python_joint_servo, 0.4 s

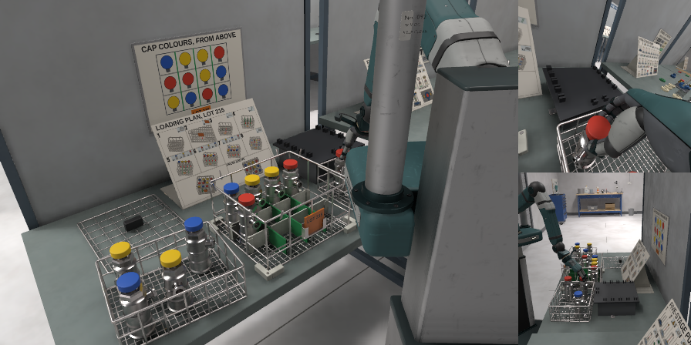R joints -10 51 114 -28 34, 600 131 903, 10 36 -93, 96 -27 0, 43, tips 16 17 125, 23 75 126, 6 74 125. Torso joints 757. Base. Camera -559 307 1443, 88 9 -46, 7 -100 -6
arm.servo_j([-0.182, 0.891, 1.996, -0.481, 0.586])
arm.gripper.move(0.043)
arm.move_thumb(0.016, 0.017, 0.125)
arm.move_index(0.023, 0.075, 0.126)
arm.move_middle(0.006, 0.074, 0.125)
torso.move(0.757)
base.move(0.000, 0.000, 0.000)

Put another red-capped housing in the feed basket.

arm.servo_j([-0.183, 0.903, 1.991, -0.488, 0.586])
arm.gripper.move(0.025)
arm.move_thumb(0.016, 0.023, 0.124)
arm.move_index(0.024, 0.070, 0.125)
arm.move_middle(0.006, 0.070, 0.125)
